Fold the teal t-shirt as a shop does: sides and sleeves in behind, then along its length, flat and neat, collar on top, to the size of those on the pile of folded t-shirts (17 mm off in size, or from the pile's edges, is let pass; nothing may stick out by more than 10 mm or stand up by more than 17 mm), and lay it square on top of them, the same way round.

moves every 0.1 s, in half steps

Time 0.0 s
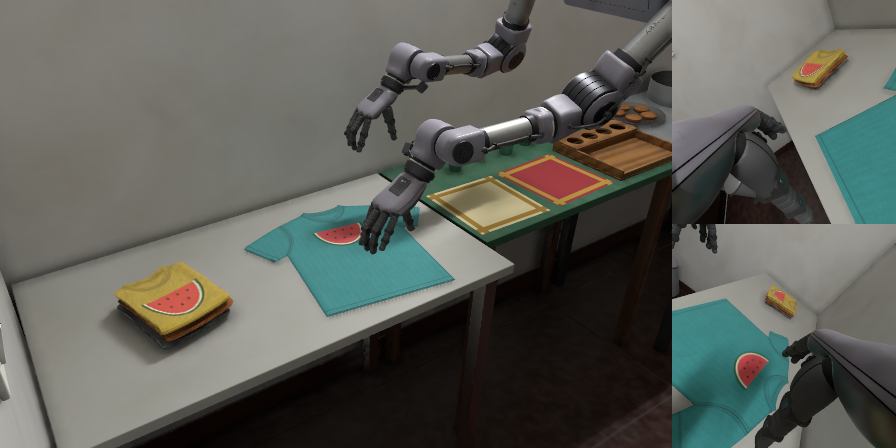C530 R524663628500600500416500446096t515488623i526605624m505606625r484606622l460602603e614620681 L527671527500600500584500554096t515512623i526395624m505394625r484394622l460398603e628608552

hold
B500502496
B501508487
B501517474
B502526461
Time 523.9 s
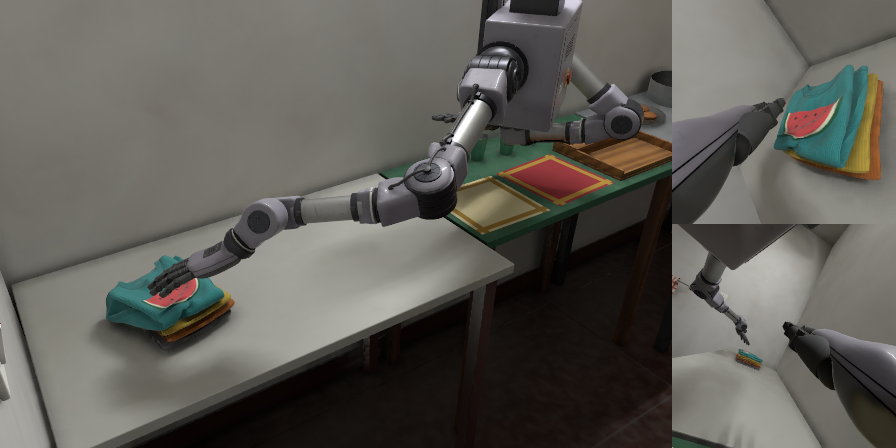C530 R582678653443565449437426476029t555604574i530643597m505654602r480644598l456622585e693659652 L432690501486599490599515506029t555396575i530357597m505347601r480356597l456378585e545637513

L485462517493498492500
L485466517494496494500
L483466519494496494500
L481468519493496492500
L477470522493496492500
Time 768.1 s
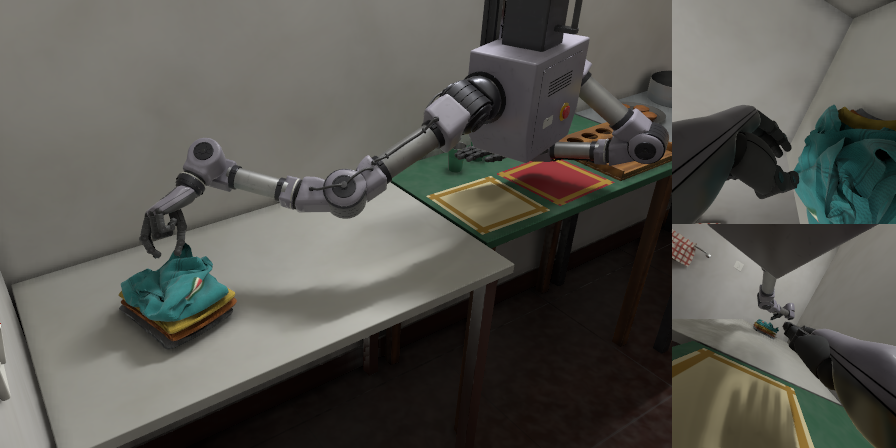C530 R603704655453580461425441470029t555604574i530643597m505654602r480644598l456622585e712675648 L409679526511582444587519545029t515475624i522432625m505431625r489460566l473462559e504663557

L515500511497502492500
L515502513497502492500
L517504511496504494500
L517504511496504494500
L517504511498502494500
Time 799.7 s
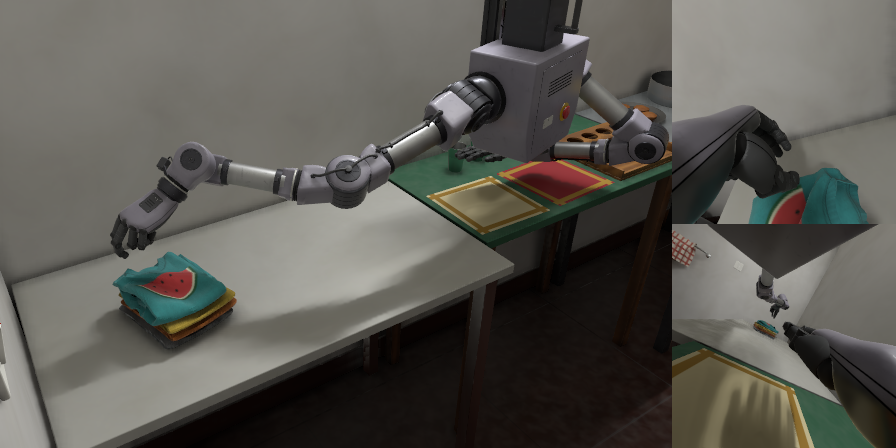C530 R603704655453580461425441470029t555604574i530643597m505654602r480644598l456622585e712675648 L393672518467594499561522576030t515475625i523430625m505431625r489460566l473463559e505650546

L493502484511494515500
L493502484509492515500
L493502486509494513500
L493502486509494511500
L493500486507494512500
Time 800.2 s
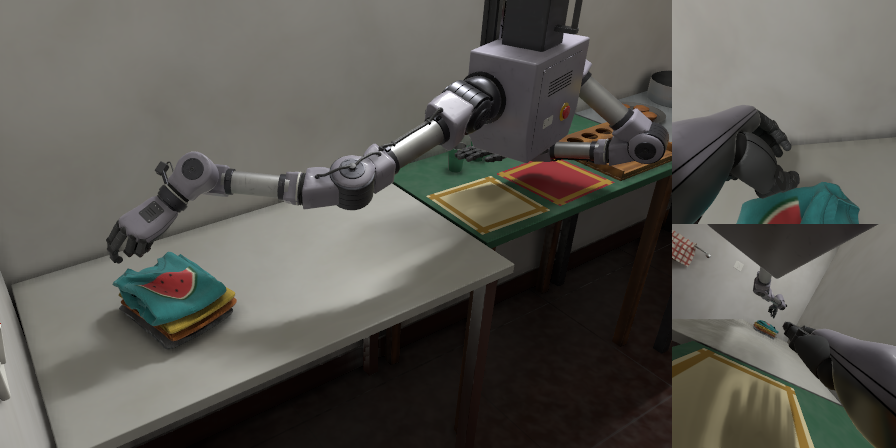C530 R603704655453580461425441470029t555604574i530643597m505654602r480644598l456622585e712675648 L391672514455589505554522581030t515475625i523430625m505431625r489460566l473463559e508648542

L493502490507496510500
L498502494504498506500
hold
hold
hold
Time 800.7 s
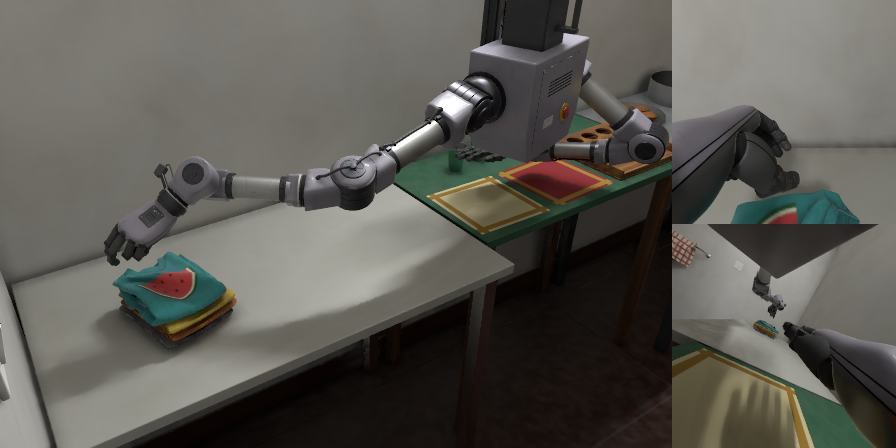C530 R603704655453580461425441470029t555604574i530643597m505654602r480644598l456622585e712675648 L390672513451587507551522583030t515475625i523430625m505431625r489460566l473463559e508648541

L502500504496502496500t500501500
L505498508493504492500
L505498512493504490500
L505498514493504488500
L507498514493506488500
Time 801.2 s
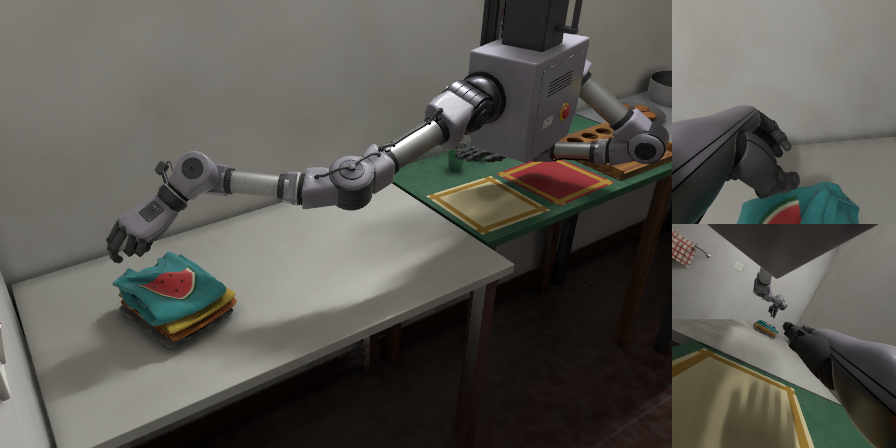C530 R603704655453580461425441470029t555604574i530643597m505654602r480644598l456622585e712675648 L392672515458591504555522580030t515476625i523430625m505431625r489460566l473463559e507649543

L507498514491506487500
L507498512491506487500
L505500516491506487500
L505498516491508485500
L505498516491508485500
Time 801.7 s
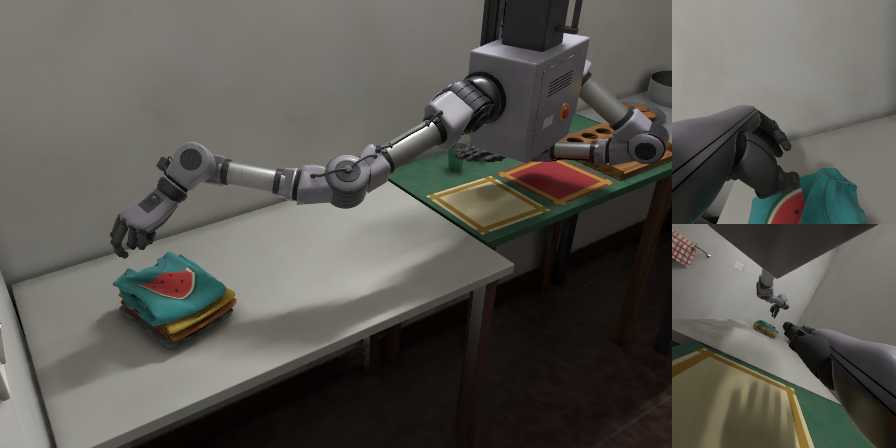C530 R603704655453580461425441470029t555604574i530643597m505654602r480644598l456622585e712675648 L394672519470595499563521575030t515476625i523430625m505431625r489460566l473463559e505650547

L503498516489506485500
L503500514489506483500
L501502514489508483500
L499500514489508483500
L497500512487510485500
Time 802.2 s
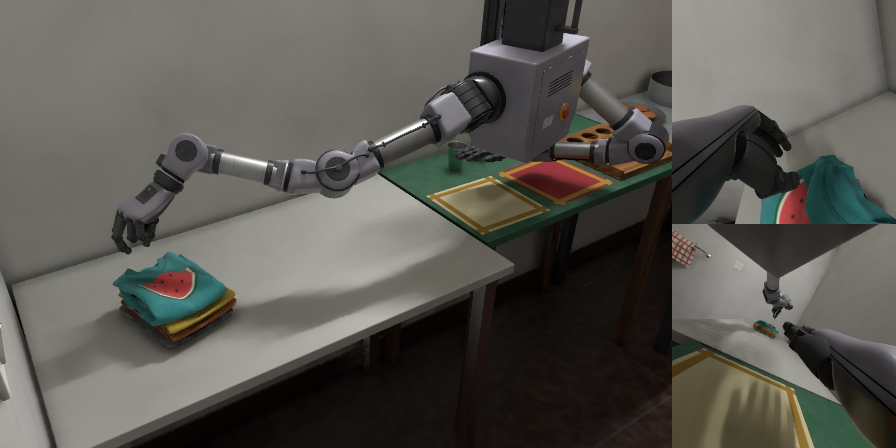C530 R603704655453580461425441470029t555604574i530643597m505654602r480644598l456622585e712675648 L394672522484598491571518568030t515476625i523430625m505431625r489460566l473463559e498651558

L495500512485512485500
L493502512483516487500
L493502514481518491500
L493504512479520491500
L493506514481520491500
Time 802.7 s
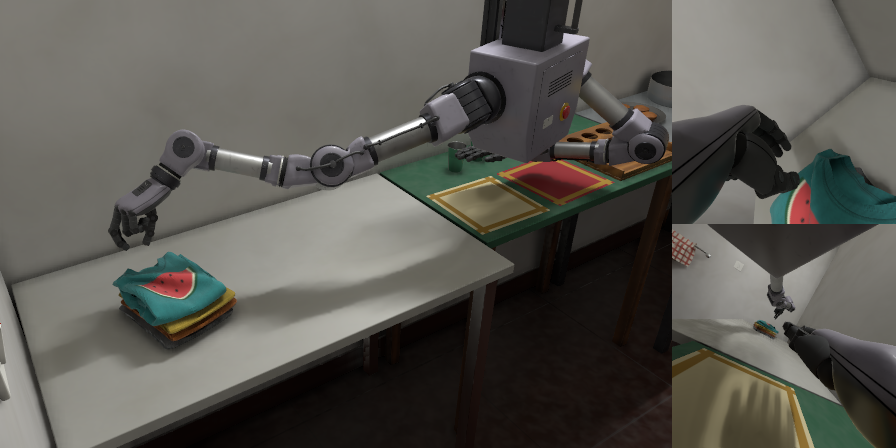C530 R603704655453580461425441470029t555604574i530643597m505654602r480644598l456622585e712675648 L393672525491597477582520553030t515476625i523430625m505431625r489460566l473463559e495650565

L491508515481522491500
L491506515481522491500
L491508515481522491500
L491510517479522491500
L493512514479520491500
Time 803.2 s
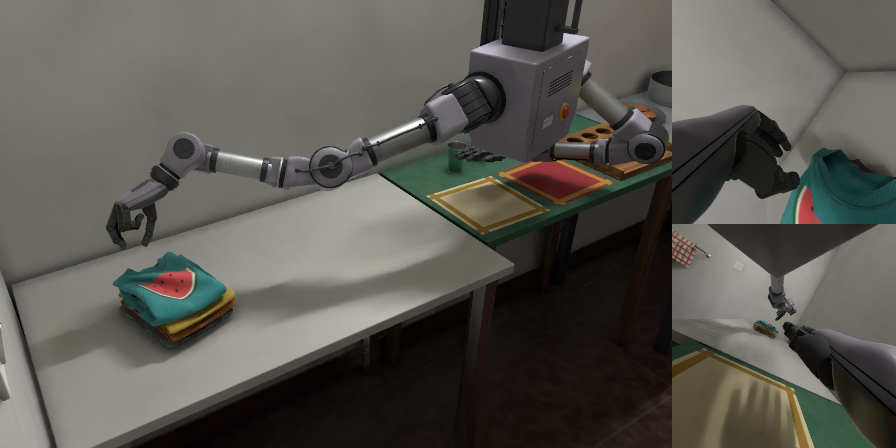C530 R603704655453580461425441470029t555604574i530643597m505654602r480644598l456622585e712675648 L391674528493592462592521532030t515476625i523430625m505431625r489460566l473463559e495652567

L493510512481520491500
L495510512481522491500
L493512512481522491500
L495514510481522491500
L497512508482522493500
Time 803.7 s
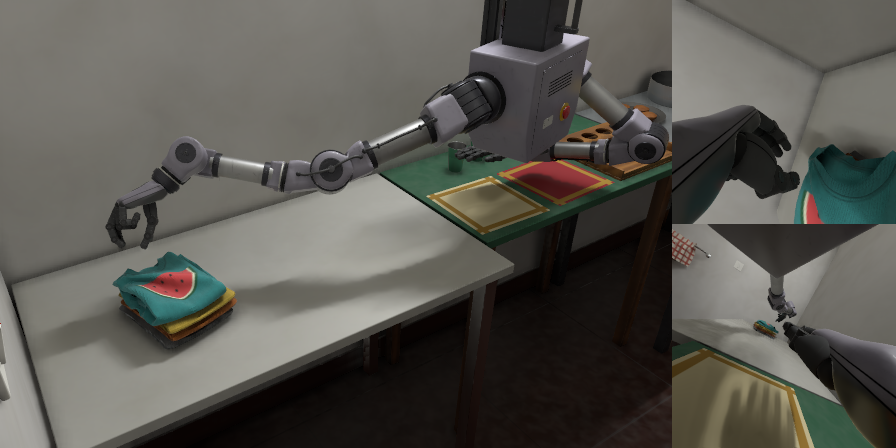C530 R603704655453580461425441470029t555604574i530643597m505654602r480644598l456622585e712675648 L389677531491585448598516510030t515476625i523430625m505431625r489460566l473463559e495655569

L498510506482522493500
L500510502484520495500
L498512502488520499500
L498514500492520503500
L498514498492522503500
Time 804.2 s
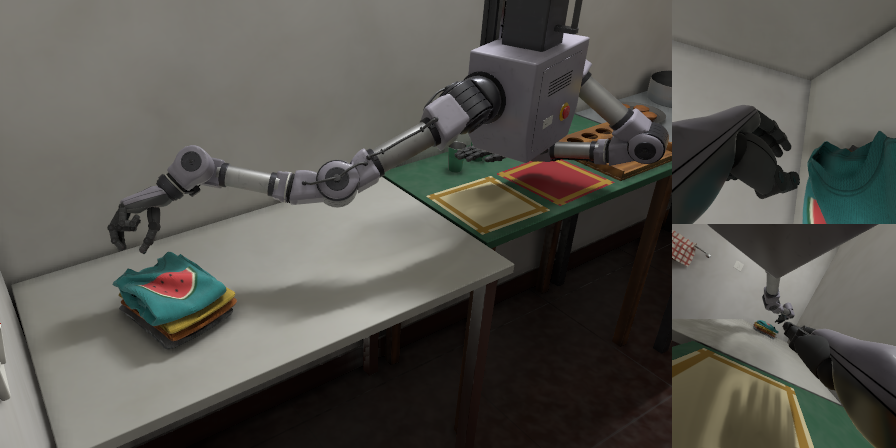C530 R603704655453580461425441470029t555604574i530643597m505654602r480644598l456622585e712675648 L388680531482578440598515490030t515476625i523430625m505431625r489460566l473463559e499660563

L498512498492522503500
L496512498492520503500
L494512496492520505500
L494514496494520504500
L494514494494518502500
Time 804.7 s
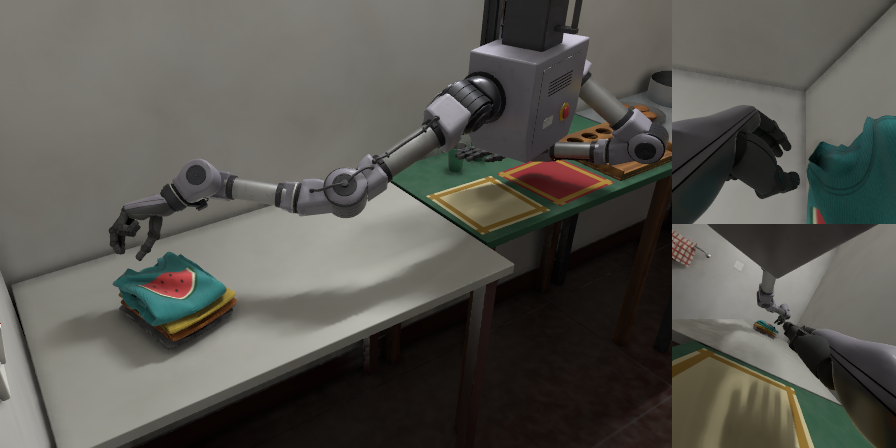C530 R603704655453580461425441470029t555604574i530643597m505654602r480644598l456622585e712675648 L387683530469573439594516471030t515476625i523430625m505431625r489460566l473463559e504661555

L494514494494518502500
L494514494494516502500
L494512494494516502500
L494512494494516502500
L494512494494516502500
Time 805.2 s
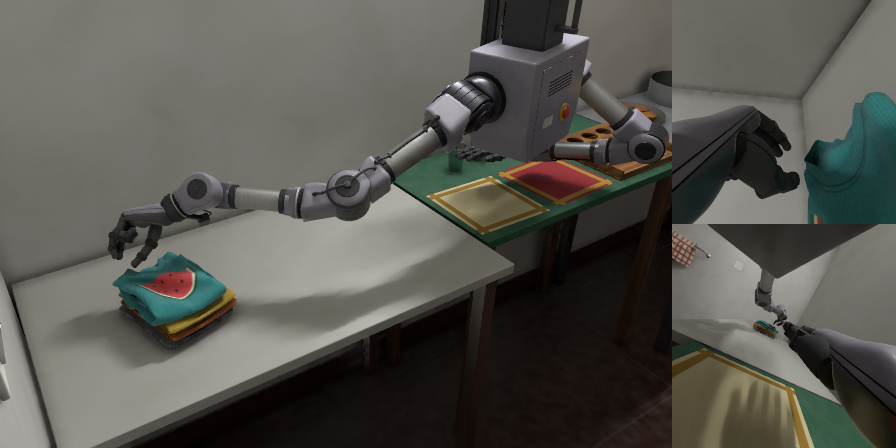C530 R603704655453580461425441470029t555604574i530643597m505654602r480644598l456622585e712675648 L385686529459569441589516457030t515476625i523430625m505431625r489460566l473463559e506661552

L494512494494514502500
L494510494494512502500
L496508496496510502500
L498506498498506502500
hold
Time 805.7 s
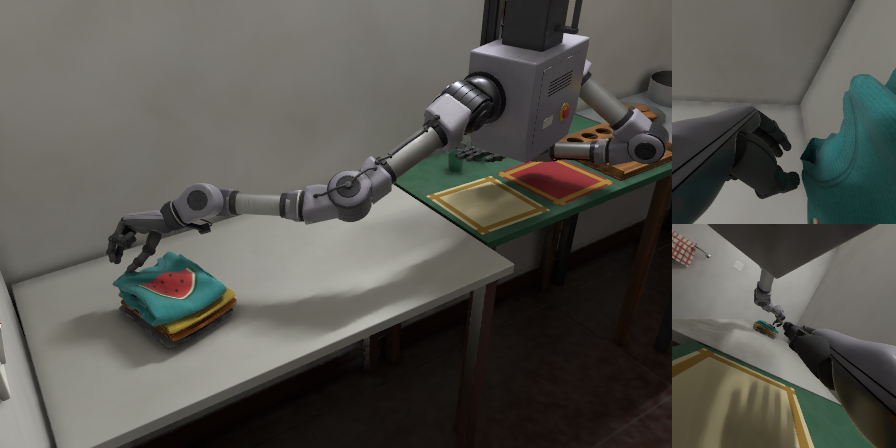C530 R603704655453580461425441470029t555604574i530643597m505654602r480644598l456622585e712675648 L383688528452566442584516449030t515476625i523430625m505431625r489460566l473463559e507661551

hold
hold
hold
L500504502500500498500
L498510502498500496500
L498512502498500494500
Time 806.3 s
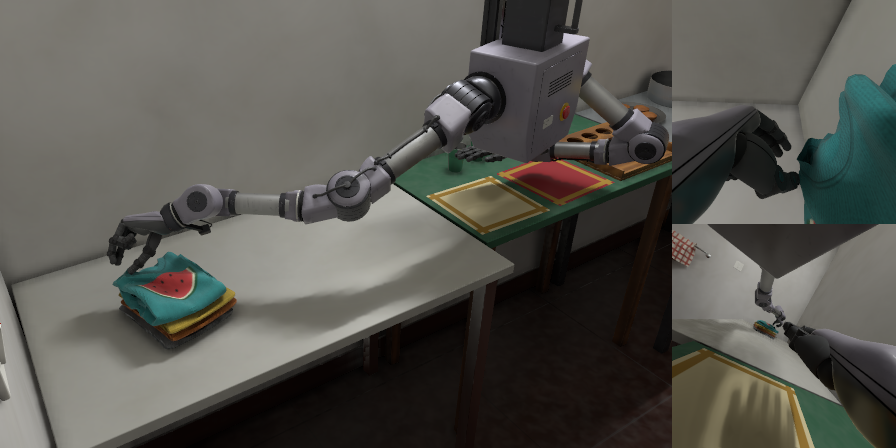C530 R603704655453580461425441470029t555604574i530643597m505654602r480644598l456622585e712675648 L383690528454566441585514449030t515476625i523430625m505431625r489460566l473463559e506662552

L498514504496500494500
L500514504496500494500
L500518502496500494500
L498514502498500494500
L498514502498500494500
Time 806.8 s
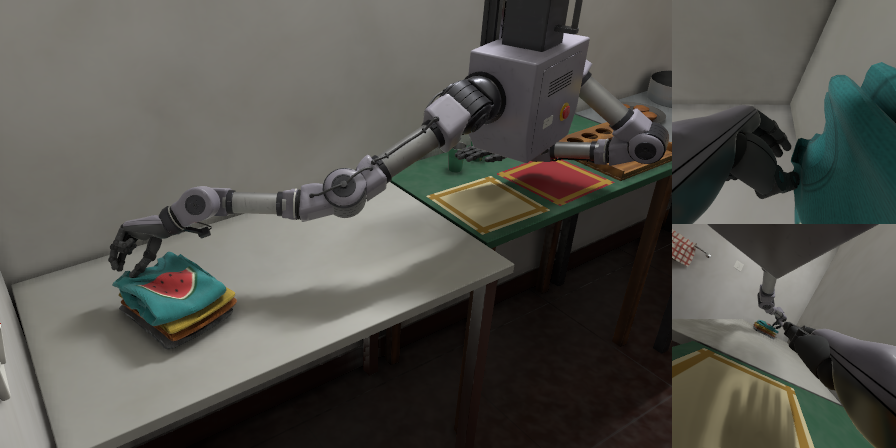C530 R603704655453580461425441470029t555604574i530643597m505654602r480644598l456622585e712675648 L383693529457567440585508448030t515476625i523430625m505431625r489460566l473463559e504662557

L498512504498500496500
L500512502496500496500
hold
hold
L500500500
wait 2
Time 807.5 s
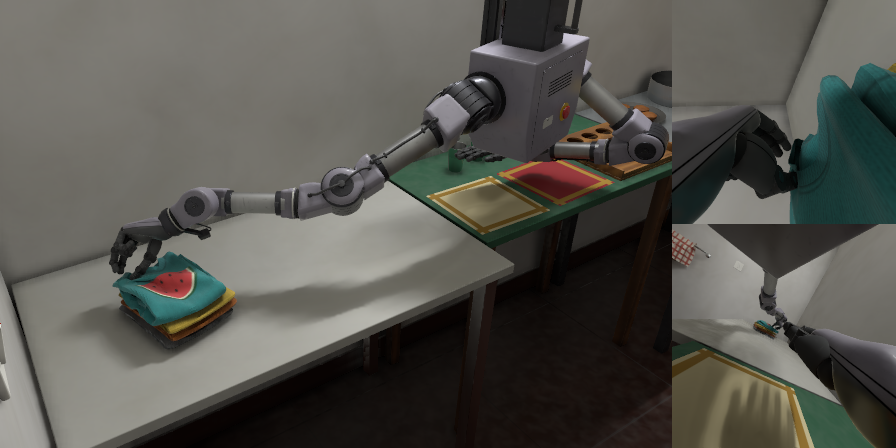C530 R603704655453580461425441470029t555604574i530643597m505654602r480644598l456622585e712675648 L383695529458567438585505448030t515476625i523430625m505431625r489460566l473463559e502663560

L500504500
L500506500
L500508500
L500506500
L500504500
